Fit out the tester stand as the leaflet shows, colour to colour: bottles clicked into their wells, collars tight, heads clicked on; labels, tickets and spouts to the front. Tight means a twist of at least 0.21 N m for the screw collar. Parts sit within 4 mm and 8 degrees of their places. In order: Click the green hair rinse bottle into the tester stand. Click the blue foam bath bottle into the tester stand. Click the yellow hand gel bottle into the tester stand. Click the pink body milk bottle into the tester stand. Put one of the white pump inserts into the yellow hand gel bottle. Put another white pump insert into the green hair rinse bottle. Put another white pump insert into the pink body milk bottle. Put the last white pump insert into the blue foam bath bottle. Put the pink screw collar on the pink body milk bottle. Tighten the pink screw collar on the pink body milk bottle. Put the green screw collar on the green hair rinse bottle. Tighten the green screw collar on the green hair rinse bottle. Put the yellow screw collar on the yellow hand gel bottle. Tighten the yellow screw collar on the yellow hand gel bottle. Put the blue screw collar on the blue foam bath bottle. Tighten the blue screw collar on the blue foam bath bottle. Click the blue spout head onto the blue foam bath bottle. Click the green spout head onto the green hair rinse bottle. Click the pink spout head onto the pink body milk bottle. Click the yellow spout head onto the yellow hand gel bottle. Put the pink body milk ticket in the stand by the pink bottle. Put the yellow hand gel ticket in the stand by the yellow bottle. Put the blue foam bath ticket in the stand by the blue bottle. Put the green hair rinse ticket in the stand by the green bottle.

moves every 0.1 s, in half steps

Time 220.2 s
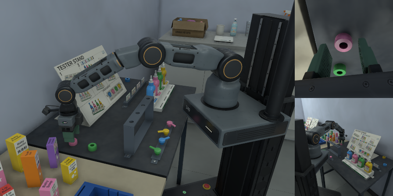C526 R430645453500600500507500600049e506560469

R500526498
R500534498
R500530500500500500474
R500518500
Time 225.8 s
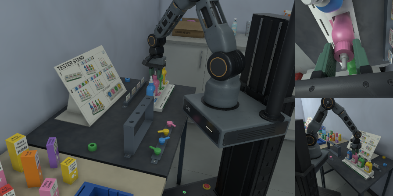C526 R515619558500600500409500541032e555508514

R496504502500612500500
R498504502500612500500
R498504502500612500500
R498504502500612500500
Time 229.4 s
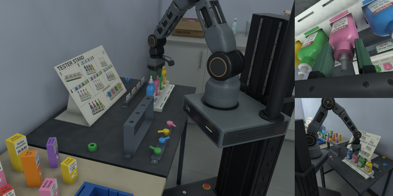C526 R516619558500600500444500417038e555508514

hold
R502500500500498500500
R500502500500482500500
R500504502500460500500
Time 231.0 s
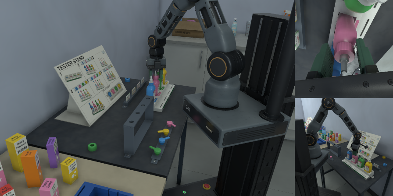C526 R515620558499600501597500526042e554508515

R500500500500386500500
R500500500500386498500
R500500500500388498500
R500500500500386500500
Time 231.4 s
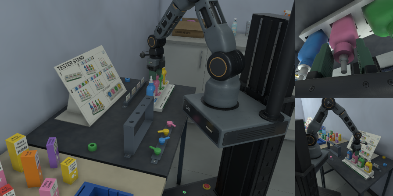C526 R515620558500600501547499588042e554508515

R500500500500386500500
R500498500500386500500
R500498500500386500500
R500500500500386500500
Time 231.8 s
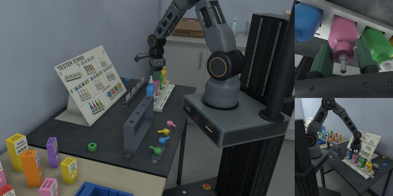C526 R515620559500600501478499597042e554508515

R500500500500386500500
R500500500500390500481
R500500500500424500500
R500500500500466500500
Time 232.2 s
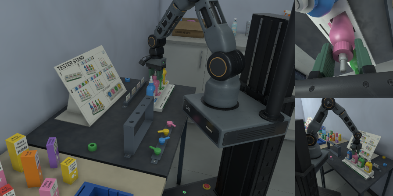C526 R515620558500600500417500556034e554508515

hold
hold
hold
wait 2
R498500500500522500500
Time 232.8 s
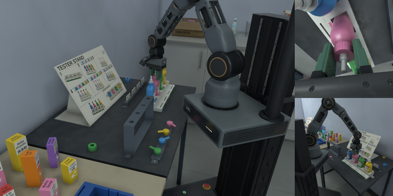C526 R516620558500600500417500556032e554508515

R498500500500548500500
R498500500500574500500
R498500500500594500500
R498500502500606500500
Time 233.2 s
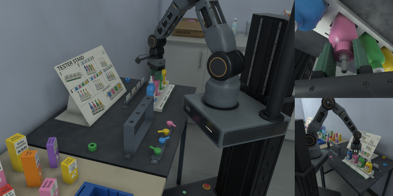C526 R516620558500600500459500591032e554508515

R498500502500608500500
R498500500500608500500
R498500502500608500500
R498500502500608500500
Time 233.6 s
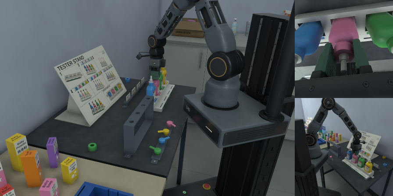C526 R516620558500600501534500594032e554508515

R498500502500608500500
R498500502500608500500
R498500502500608500500
R498500502500608500500
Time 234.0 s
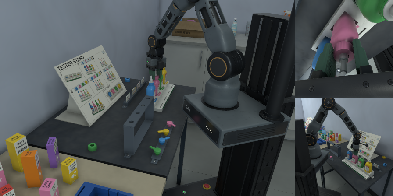C526 R516620558500600501589500545032e554508515

R498500502500608500500
R498500502500608500500
R498500502500608500500
R498500502500608500500
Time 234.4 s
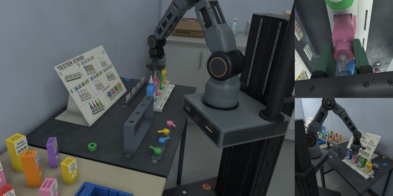C526 R516620558500600500598500480032e554508515

R498500502500608502500
R498500502500608502500
R498500502502604500500
R498500502502582500500
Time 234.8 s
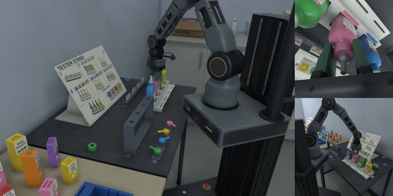C526 R516620558500600500552500415032e554508515

R498500502502558502500
R498500502502546502500
R498500502502542500500
R498500502502528500500
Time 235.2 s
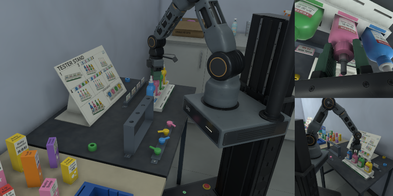C526 R516620558500600500524500403032e554508515

hold
hold
R498500502500506502517
hold
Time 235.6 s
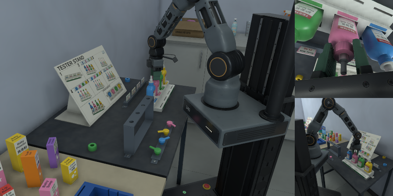C526 R516620558500600500523500403032e554508515

hold
R498500502500504500500
hold
hold
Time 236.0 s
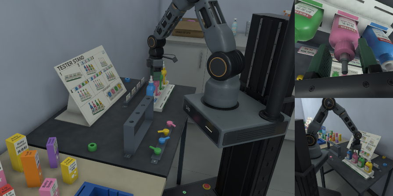C526 R515620559500600500521500402049e554509515

R500496498
R500482498
R500462500
R500444500
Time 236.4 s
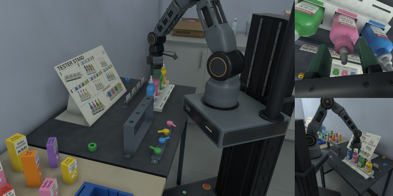C526 R515616558500600500521500402049e556507513

R500438498
R495452490500494500500
R487474477500484500500
R472490455500468500500
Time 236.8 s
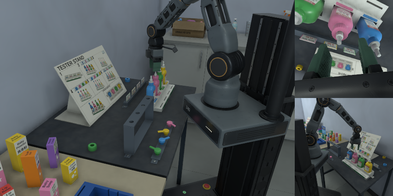C526 R514607556500600500526501403049e559504508

R461496430500454500500
R452502412500444500500
R447508403500438500500
R445516401498436500500
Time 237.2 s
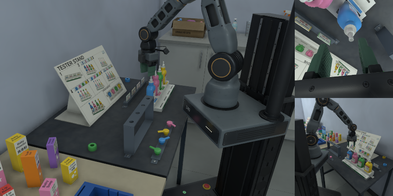C526 R503607537500600501564501424049e557502501

R445524401498436500500
R447530403498438500500
R445534405500438500500
R445536405500438500500
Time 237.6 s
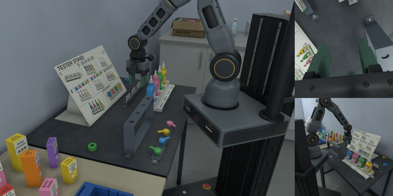C526 R492613517500600501591500459049e550504496

R447538403498438502500
R447538405498438502500
R447540405498438500500
R445540405500438500500
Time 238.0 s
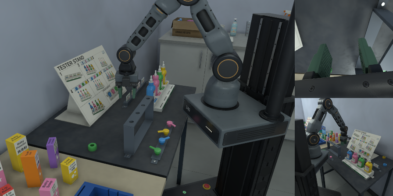C526 R481621497500600500600500503049e540509490

R445540405498438502500
R447538405498438502500
R447538405498438500500
R445538405500438500500
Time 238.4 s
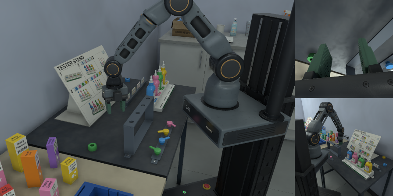C526 R471628480500600500591500541049e529517482

R445540405500438502500
R447542405498438502500
R447544407498438500500
R448546409498442500500
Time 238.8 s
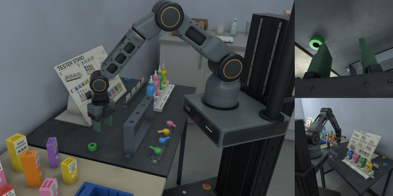C526 R458638458500600500561500580049e520528472

R452544416498446502500
R463536434500458502500
R474526457500470502500
R485516479
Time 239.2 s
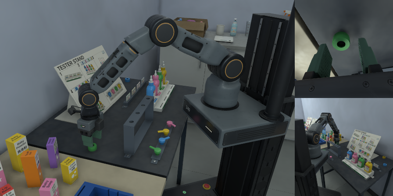C526 R452644445500600500537500593049e514539464

hold
hold
hold
hold
R500512498500498500500
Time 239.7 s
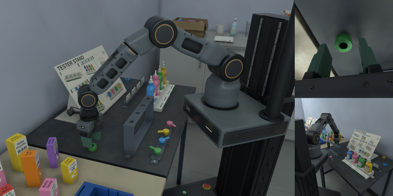C526 R451645445499600500537500593049e514541464

R500524498
R500532498
R500530498500500500474
R502520500
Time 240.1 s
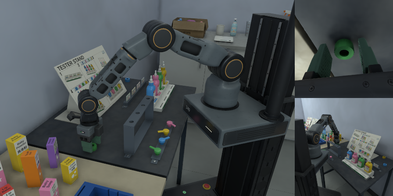C526 R451650445500600500536500593049e512544463

hold
R500500500
hold
hold
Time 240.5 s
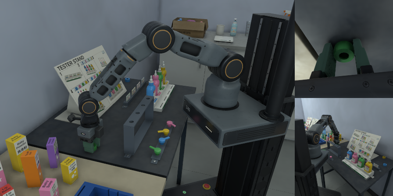C526 R451651445499600500536500593032e512545463

hold
hold
R500496500
R500480500
R500460500
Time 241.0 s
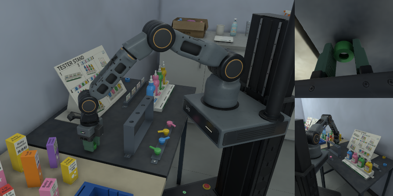C526 R451650445499600500536500593032e513544463

R502446504
R503442510500496498500
R509452526500488498500
R516466547500478500500
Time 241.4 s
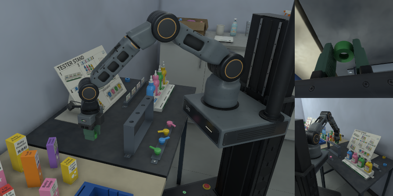C526 R452639447500600500532500595032e516536465

R524472575500468500500
R533470596500458500500
R537470606500454500500
R539470606500452500500
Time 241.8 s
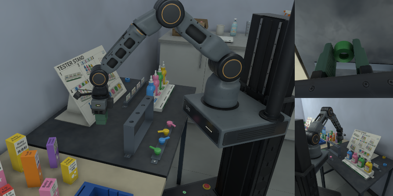C526 R460632468499600499501501600032e521526475

R541470606500452498500
R543468608502450498500
R543468606502450500500
R545470604502452500500
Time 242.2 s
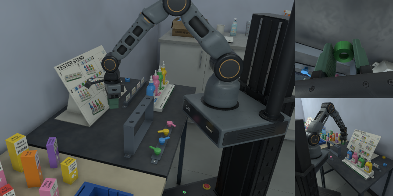C526 R468626490499600499466500594032e528517486

R547470604500452500500
R549470607500450498500
R549470605502450498500
R551470603502450500500
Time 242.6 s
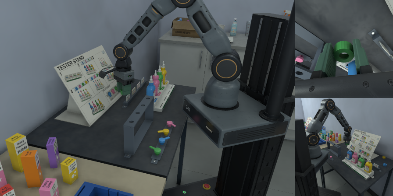C526 R477620509500600499439500579032e537511495

R553468601500452500500
R553468601500452500500
R555470601502450500500
R557470601502450500500
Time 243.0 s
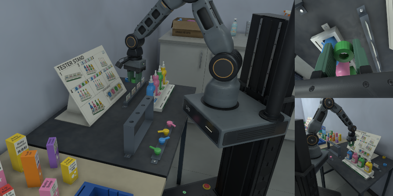C526 R490613533499600500413499549032e546507502

R557470601502452498500
R557470599502452498500
R559472597500450500500
R563476597500450500500
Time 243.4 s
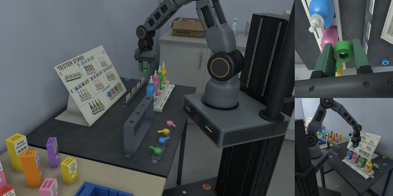C526 R501608550499600500402499520032e553506508

R567482597502450500500
R567490597502452500500
R566494591500454500500
R558498581500458498500
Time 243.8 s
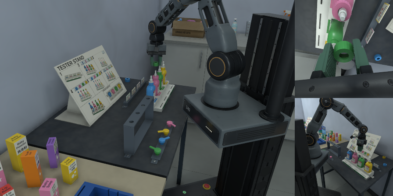C526 R517605572499600499402499482032e558507515

R541502558502468498500
R524506535502482500500
R511504517502492500500
hold
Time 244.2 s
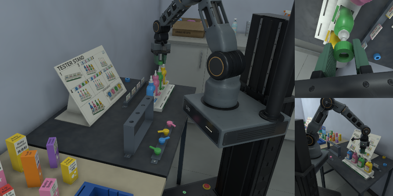C526 R522606579500600500405500470032e560508519

hold
hold
R498512500
R498526500
R500538500
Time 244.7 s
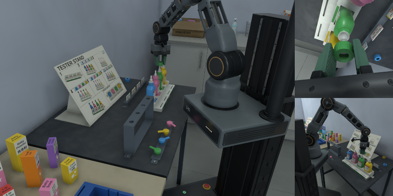C526 R522607579500600500405500470032e559509520

R500542500
R500540500
R500532498
R500526500
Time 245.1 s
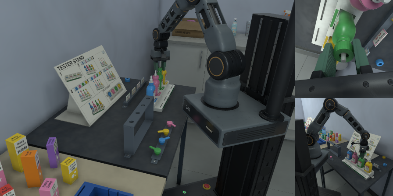C526 R522616579500600500405500470032e557512523

R500522500500504500500
R500512500500522500500
R498504500500546500500
R498504502500576500500
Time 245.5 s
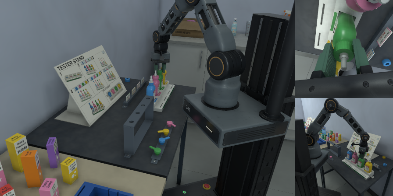C526 R522618578500600500401500485032e556513525

R498504502500598500500
R498504502500608500500
R498504500500612500500
R498504502500612500500
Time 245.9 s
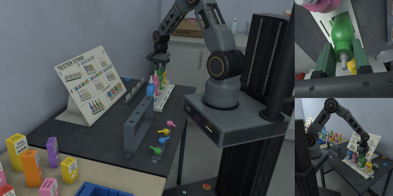C526 R522619578500600500417500555032e556513525

R498504502500612500500
R498504502500612500500
R498504502500612498500
R498504502500612498500
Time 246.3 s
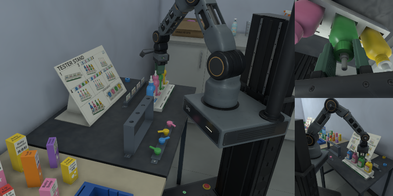C526 R522619578500600500481500598032e556513525

R498504502500612500500
R498504502500612500500
R498504502500612500500
R498504502500612500500
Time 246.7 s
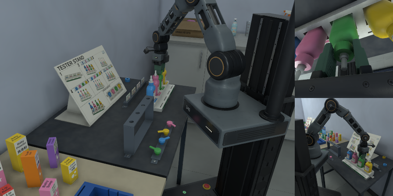C526 R522619578500600500557500582032e556513525

R498504502500612500500
R498504502500612500500
R498504502500612500500
R498504502500612500500
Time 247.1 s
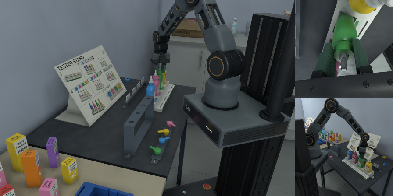C526 R522619578500600500599500517032e556513525

R498504502500612500500
R498504502500612500500
R498504502500612500500
R498504502500612500500
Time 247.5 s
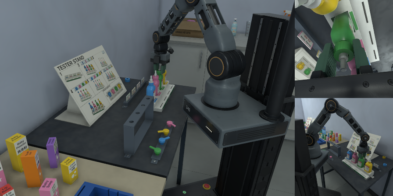C526 R522619578500600500587500450032e556513525

R498504502500612500500
R498504502500612500500
R498504502500612500500
R498504502500612500500
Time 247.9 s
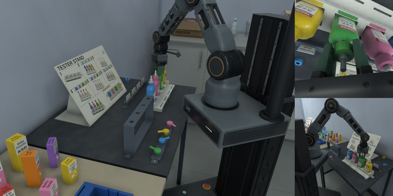C526 R522619578500600500515500401032e556513525

R498504502500614500500
R498504502500612500500
R498504500500604500500
R498504502500568500500
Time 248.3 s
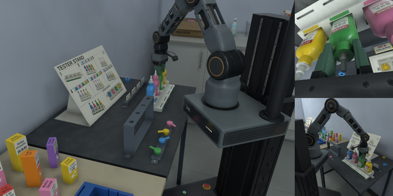C526 R522619578500600500449500414032e556513525

R498504502500528500500
hold
hold
R500500500
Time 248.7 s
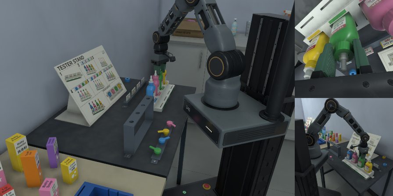C526 R522619578500600500432500427032e556513525

hold
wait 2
R500500502500500500510
hold
hold
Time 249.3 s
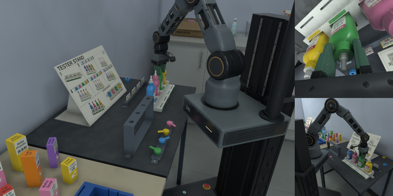C526 R522619578499600500432500426033e556513525

hold
hold
hold
R500500498500498500500
R498502500500482500500
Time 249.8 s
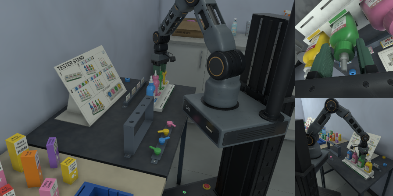C526 R522619578499600500433500425042e556513525

R498504500500460500500
R498504500500430500500
R500500500500404500500
R500498500500390500500
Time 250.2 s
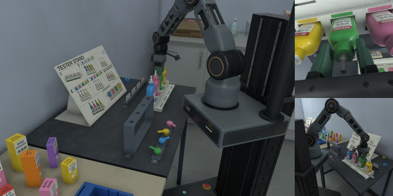C526 R522620579500600500482500402042e556514525

R500498500500386500500
R500500500500386500500
R500500500500386500500
R500500500500386500500
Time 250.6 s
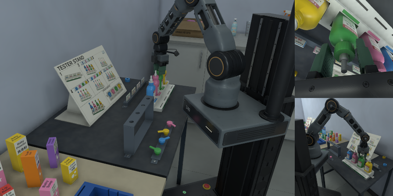C526 R522620579500600500552500414042e556513525

R500500500500386500500
R500500500500386500500
R500500500500386500500
R500500500498386500500
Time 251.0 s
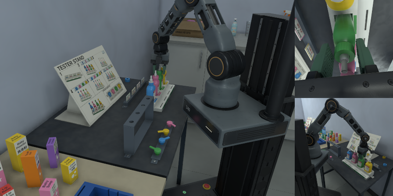C526 R522620579500600501599500490042e556513525

R500500500498388500500
R500500500500386500500
R500500500500386500500
R500498500500386500500
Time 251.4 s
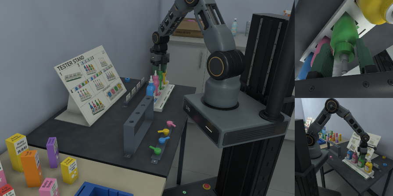C526 R522620579500600500582500557042e556514525

R500500500500386500500
R500500500500388502500
R500500500500386500500
R500500500500386500500
